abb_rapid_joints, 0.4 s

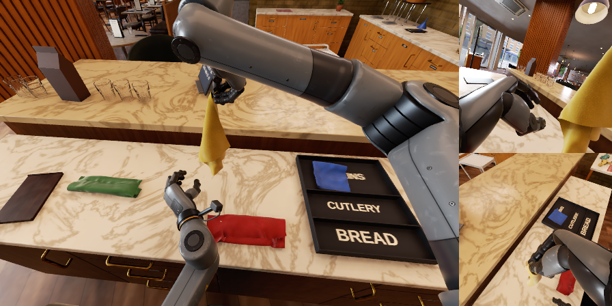R joints 92 27 -59 92 71 -108 168, 597 85 401, 33 50 -80, 21 -87 -45, 0, tips 16 41 124, 24 50 125, 6 46 124, -13 48 121. L joints -31 3 -34 119 -90 -55 140, 459 168 173, 90 -5 -43, -21 -92 -33, 30, tips 17 -24 124, 26 -70 125, 6 -70 125, -15 -70 121. Torso joints 808. Base. Head 6 46. Camera 130 8 645, 69 7 -72, 10 -100 0
T_ROB_R: MoveAbsJ [92.1,27.4,-58.6,92.2,70.8,-108.2,167.9], vmax, fine, tool0;
T_ROB_R: g_MoveTo 0.0;
T_ROB_R: Set_thumb [15.9,41.4,124.0];
T_ROB_R: Set_index [23.7,49.8,124.7];
T_ROB_R: Set_middle [5.6,46.5,124.3];
T_ROB_R: Set_ring [-12.6,47.7,120.5];
T_ROB_L: MoveAbsJ [-30.5,2.9,-34.2,118.9,-89.9,-54.6,139.9], vmax, fine, tool0;
T_ROB_L: g_MoveTo 29.7;
T_ROB_L: Set_thumb [17.0,-23.7,123.9];
T_ROB_L: Set_index [25.6,-70.0,124.5];
T_ROB_L: Set_middle [5.6,-69.9,124.6];
T_ROB_L: Set_ring [-14.7,-70.1,121.1];
Set_torso [808.3];
Set_base [0.0,0.0,0.0];
Set_head [5.6,45.8];

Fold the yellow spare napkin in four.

T_ROB_R: MoveAbsJ [93.9,21.3,-54.8,78.0,80.1,-105.2,164.0], vmax, fine, tool0;
T_ROB_R: g_MoveTo 0.1;
T_ROB_R: Set_thumb [20.6,72.3,109.1];
T_ROB_R: Set_index [21.8,31.2,116.1];
T_ROB_R: Set_middle [5.6,38.9,120.0];
T_ROB_R: Set_ring [-12.1,47.7,120.5];
T_ROB_L: MoveAbsJ [-28.1,3.0,-36.1,118.3,-87.4,-60.8,138.6], vmax, fine, tool0;
T_ROB_L: g_MoveTo 29.5;
T_ROB_L: Set_thumb [17.1,-23.6,123.9];
T_ROB_L: Set_index [25.3,-69.5,124.5];
T_ROB_L: Set_ring [-14.4,-70.2,121.1];
Set_torso [807.3];
